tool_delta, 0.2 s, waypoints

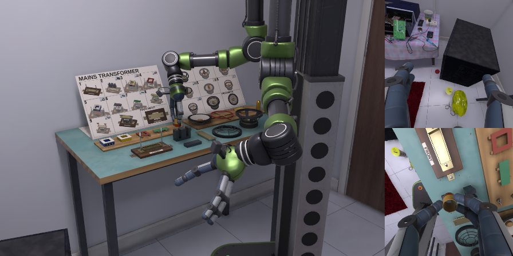R -67 534 1539, 0 100 0, -31 0 95, 19, tips 0 -18 145, 12 18 147, -12 18 147. L 0 468 790, -73 61 -31, -47 -10 88, 126, tips 0 75 145, 12 -74 147, -12 -74 147. Base. Camera 659, 0 35 94, 100 1 0

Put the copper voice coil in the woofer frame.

R500500500500500500485t500508497i500494498m500491497 L500500500500500500500 B500500442
